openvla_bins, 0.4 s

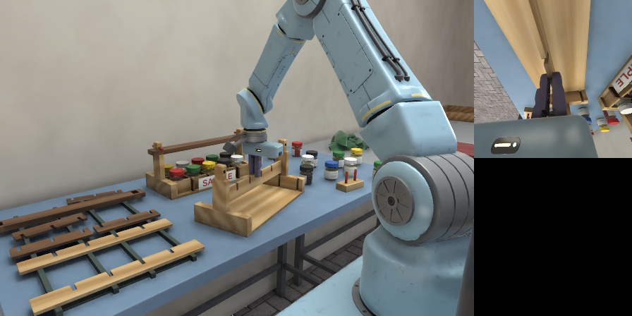R 48 39 945, 1 96 26, -84 -14 53, 5. Base. Camera 383, 0 -97 -26

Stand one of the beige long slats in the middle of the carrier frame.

130 128 127 128 125 127 0 128 128 128
